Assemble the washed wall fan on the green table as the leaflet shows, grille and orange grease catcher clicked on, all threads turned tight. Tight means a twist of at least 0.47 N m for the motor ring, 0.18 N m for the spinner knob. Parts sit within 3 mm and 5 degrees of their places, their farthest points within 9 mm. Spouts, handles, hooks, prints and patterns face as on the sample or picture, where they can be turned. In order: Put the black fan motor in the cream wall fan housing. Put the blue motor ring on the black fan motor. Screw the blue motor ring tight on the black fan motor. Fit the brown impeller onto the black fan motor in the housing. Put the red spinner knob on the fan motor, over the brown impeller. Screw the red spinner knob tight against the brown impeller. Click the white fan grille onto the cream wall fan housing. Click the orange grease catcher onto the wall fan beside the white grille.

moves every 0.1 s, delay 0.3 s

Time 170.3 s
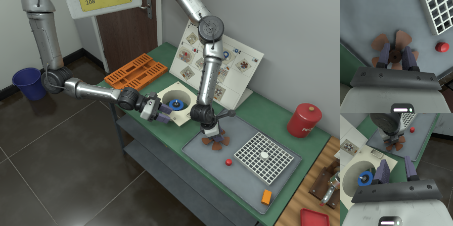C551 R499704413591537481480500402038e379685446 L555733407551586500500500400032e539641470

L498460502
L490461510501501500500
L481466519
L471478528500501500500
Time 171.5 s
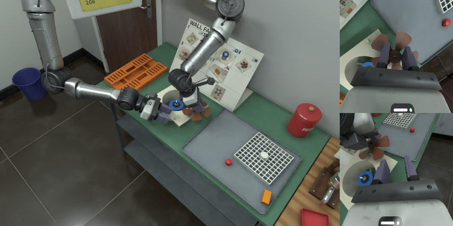C551 R499704413591537481480500402038e379685446 L529708432551586497495500400032e556624478

L461499537501502500500
L461499536500502500500
L461500536500502500500
L461500536500502500500
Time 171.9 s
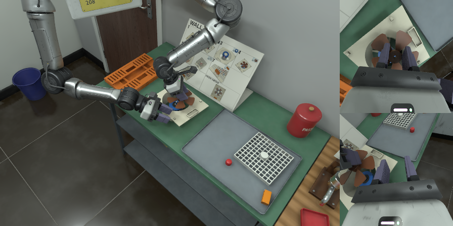C551 R499704413591537481480500402038e379685446 L514707446551586495492500400032e555627478

L461500536500502501500
L463499534501502500500e476523490
L467499531501502500500e474521490
L474500523500502500500e477513488
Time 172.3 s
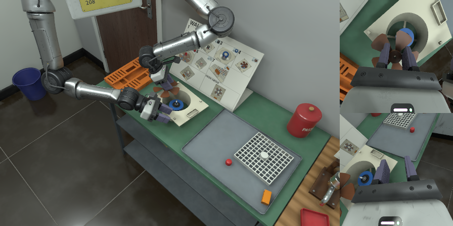C551 R499704413591537481480500402038e379685446 L497706462551586493489499401032e548636475

L483500516e481504486
L492500508e490499490
hold
hold
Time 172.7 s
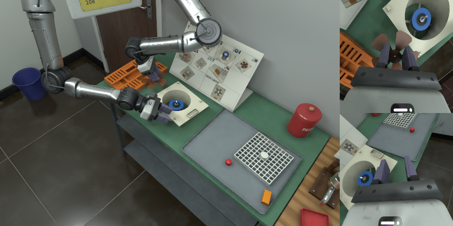C551 R499704413591537481480500402038e379685446 L483706475551586492485499401032e537645470

hold
hold
B507503500
B521509500
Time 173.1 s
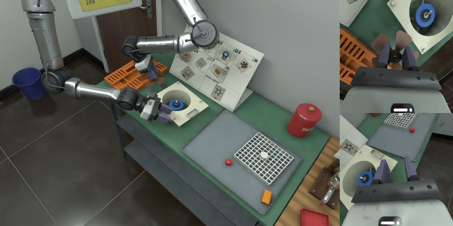C551 R499704413591537481480500402038e379685446 L481706477551586492485500401032e535644468

B535515500
B545519500
B551521499
B552522499
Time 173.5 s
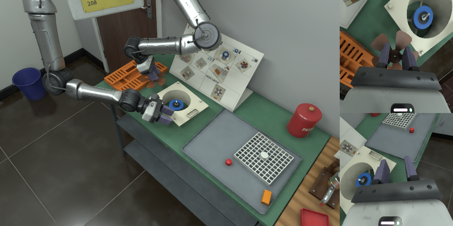C551 R503705409591538481480500402038e382685444 L484706474551586492485500401032e538644465

B547520499
B538516500
B525511500
B511505500
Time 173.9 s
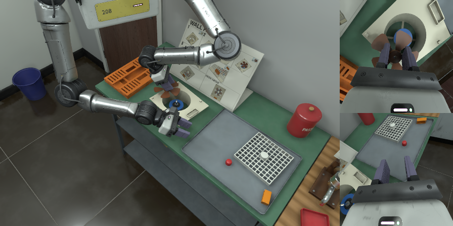C551 R523704390591537481480500402038e403685425 L505706454551586492485499401032e558644446

hold
hold
hold
hold
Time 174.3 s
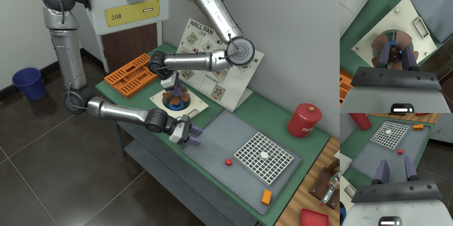C551 R529704385591537481480500402038e408685419 L510706449551586492485499401032e564644441

hold
hold
hold
hold
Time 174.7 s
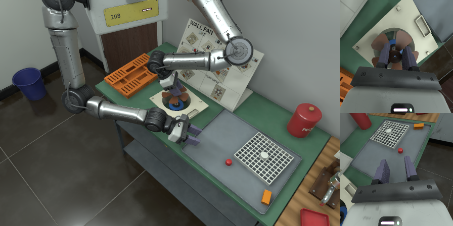C551 R528704386591537481480500402038e408685420 L509706450551586492485499401032e563644441

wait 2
L500501500
L501503499500502500500
L502505499500503500500
L502505499500502500500
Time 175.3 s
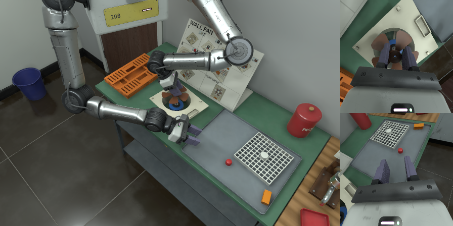C551 R528704386591537481480500402038e408685420 L509706450551586492485499401032e563644441

L502505499500502500500
L502505499500503500500
L502505499500503500500
L502505499
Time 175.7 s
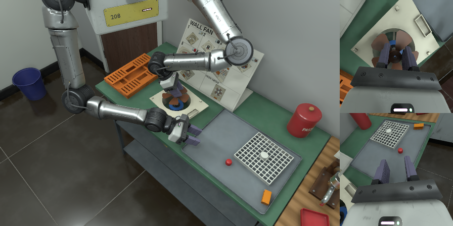C551 R528704386591537481480500402038e408685420 L510708450551586490482499402032e564644441

L501505499500502501500
L501505499500502501500
L501505499
L501506499500501500500
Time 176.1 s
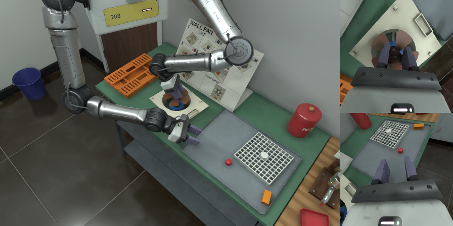C551 R528704386591537481480500402038e408685420 L511710449550586489479500402032e564644441

L500506500
L500505500
L500505500
L500506500
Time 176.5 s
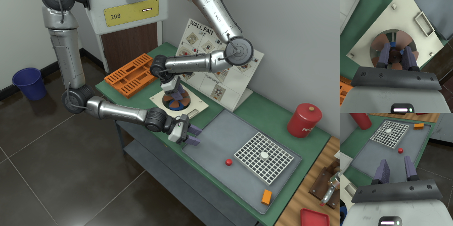C551 R528704386591537481480500402038e408685420 L511713449549586488477499403032e564645441

L500505500
L500504500
L500504500
L500505499
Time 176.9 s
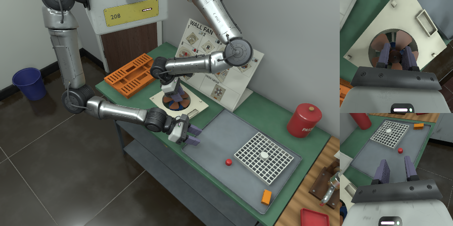C551 R528704386591537481480500402038e408685420 L511715449549586487476499403032e563646442

L499504499
L500503499
L500502499
L501502501
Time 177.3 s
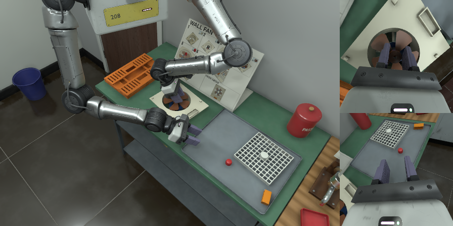C551 R528704386591537481480500402038e408685420 L511717449549586488476499403032e563647442

hold
L501501501
hold
L500501499
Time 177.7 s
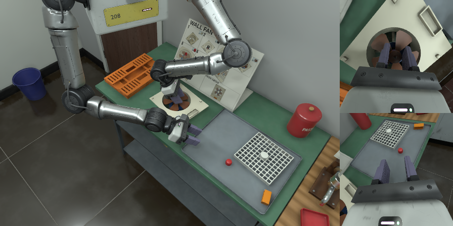C551 R528704386591537481480500402038e408685420 L511718449549586487476499403032e563647442

L500502498
L499502498
L500500500
L499501500
L499501500500500500500
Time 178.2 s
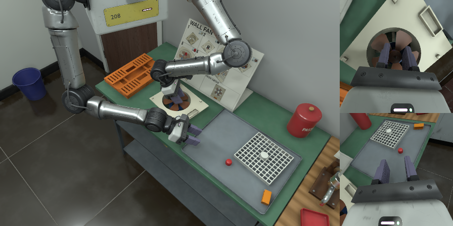C551 R528704386591537481480500402038e408685420 L511718449549586488476500403032e563647442

hold
hold
hold
hold
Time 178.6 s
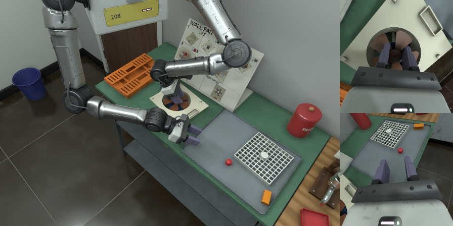C551 R528704386591537481480500402038e408685420 L511718449549586488476500403032e563647442

L500501499
L501501499
hold
L499499498
L499500499
L498500500
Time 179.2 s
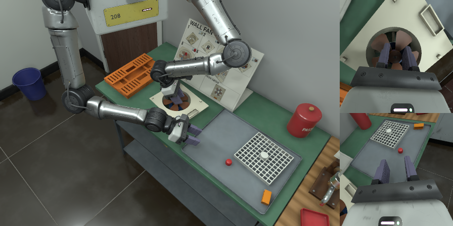C551 R528704386591537481480500402038e408685420 L511719449549586488476500403032e563647443

L499501501
L500500502
L501500501
L502500500
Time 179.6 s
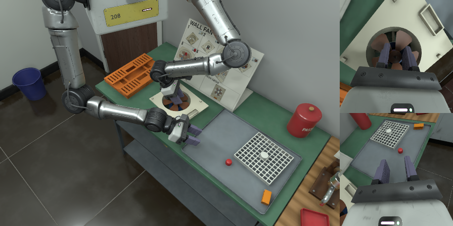C551 R528704386591537481480500402038e408685420 L511719449550586488476500403032e562648442

L501501499
L500501498
L499501499
L500502500
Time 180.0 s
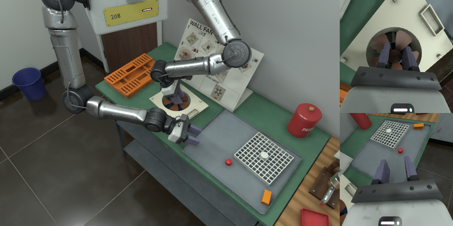C551 R528704386591537481480500402038e408685420 L511719449549586488476499403032e563648443

L500503500
L500503500
L500503500
L500504500
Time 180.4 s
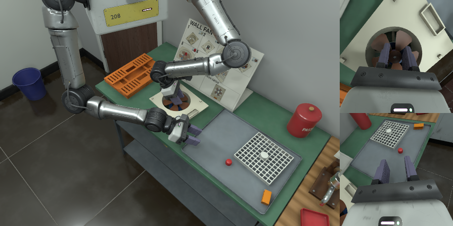C551 R528704386591537481480500402038e408685420 L511720449549586488476500403032e562648443

L500504500
L500503500
L500502500
hold
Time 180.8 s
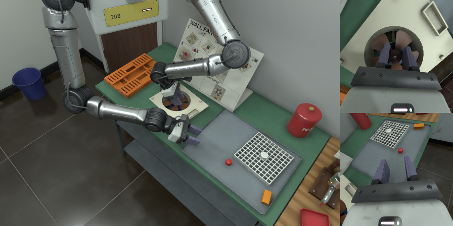C551 R528704386591537481480500402038e408685420 L511722449549586488476500403032e562649443

hold
L500500500500500500510
L500500500500500500509
hold
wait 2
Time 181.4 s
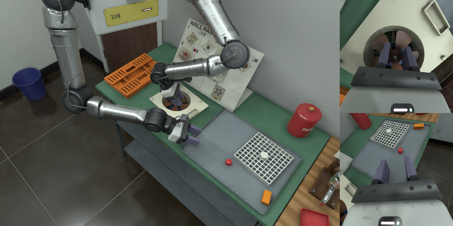C551 R528704386591537481480500402038e408685420 L511722449549586488476500403032e562649443

hold
L500498500500500500503
L500487500
L503477498500498500506
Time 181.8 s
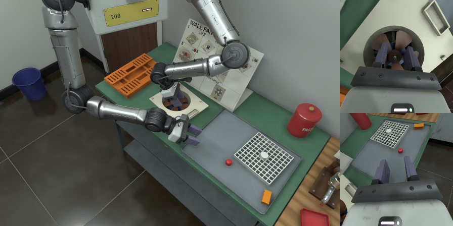C551 R528704386591537481480500402038e408685420 L511722449549586488476500403041e562649443

L513475489500494502500
L523480479500489505505
L532489471500485508500
L536498467499483509500
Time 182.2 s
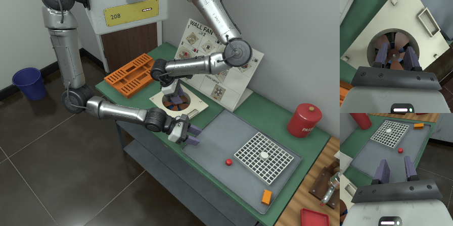C551 R527704386591537481480500402038e408685420 L512716448549586489478499402044e563647443

L538501466499482509500e531477522
L537502465499482510500e525480520
L536503462499482510497e520485518
L534504461498482509497e514491514
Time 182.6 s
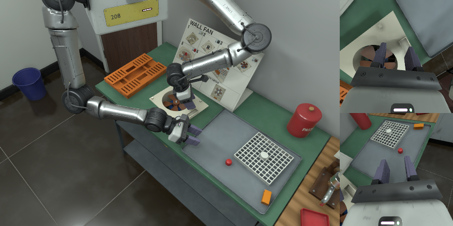C551 R528704386591537481480500402038e408685420 L528712433539592500505498400046e581634451

L532506459497482509500e508495509
L530508457497482509500
L528510455497482508500
L525512453496482508500
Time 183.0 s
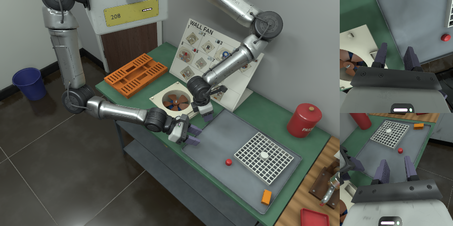C551 R528704386591537481480500402038e408685420 L541713419526596506529498404043e587629457

L522513451495482508500
L520514450495483507500
L518515450495484507500e477513479
L515515455495486506500
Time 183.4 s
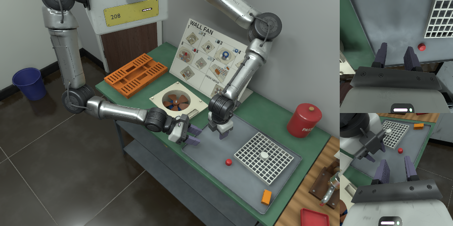C551 R528704386591537481480500402038e408685420 L553718399511599506554499416043e586631456

L509514470496490503500
L503514487498495501500
L500510496
L499505498
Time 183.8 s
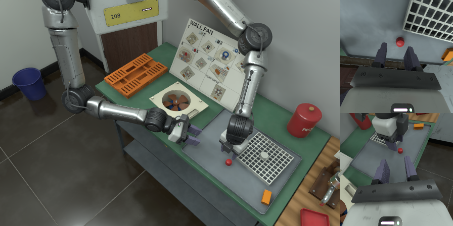C551 R528704385591537481480500402038e408685420 L561724378501600501572500430043e577637448

hold
hold
L500501501
hold
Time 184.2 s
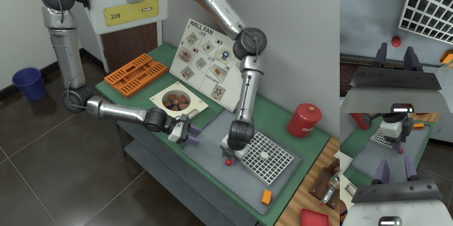C551 R528704386591537481480500402038e408685420 L561727376500600500574500432043e573640446

hold
L499501500
L500507500
L500514500500500500497
L500518500
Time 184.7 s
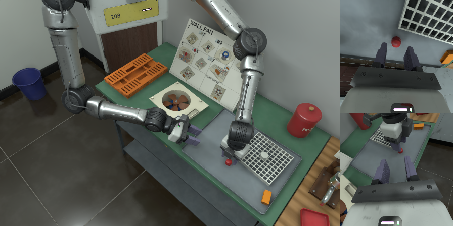C551 R528704386591537481480500402038e408685420 L561727376500600500574500432043e572640446

L500519500
L500517500500500500492
L500512500
L500506500
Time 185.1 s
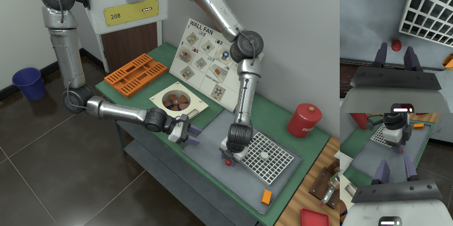C551 R528704386591537481480500402038e408685420 L561733376500600500574500432040e569643445

hold
hold
L501500500500500500488
hold
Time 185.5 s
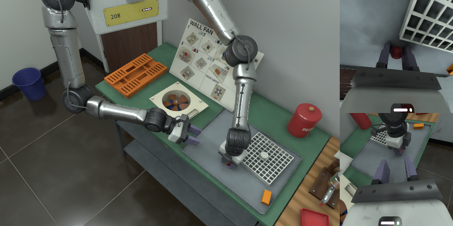C551 R528704386591537481480500402038e408685420 L561738377500600500573500432032e565647444

L500500500
hold
L500500500500500500494
hold
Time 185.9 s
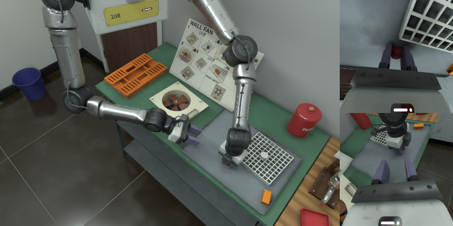C551 R528704386591537481480500402038e408685420 L561738377500600500573500432025e565647444

hold
R498500509500503500500 L500488500
R496500518500505500500 L500476500500498500500
R496501522500506500500e502516543 L503469503500489500500e522479505
R496500516500505500500e505513542 L504470504500477500500
R497500509500503500500 L505477505500466501500
L506488507500459501500
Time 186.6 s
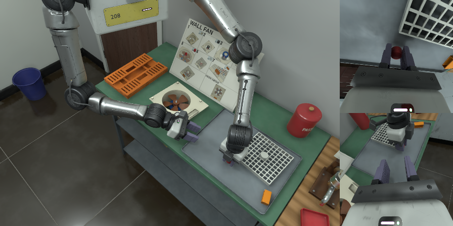C551 R527704391590537477475500403038e408687427 L562731377501600500576500435025e569644445

L506494507500457500500
L507494506500456500500
L508493507500455500500e509496508
L507494508500456500500e509496508
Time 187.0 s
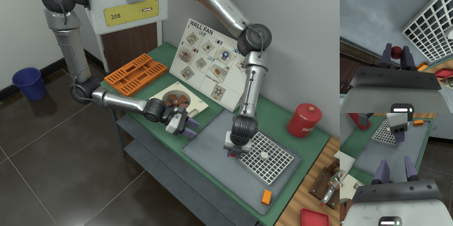C551 R525704394589537473471500404038e409691438 L564723379500600500599500489025e578638450

L507494507500456500500e508498509
L506494507500456501500e507499509
L507493507500455501500
L507493507500455500500
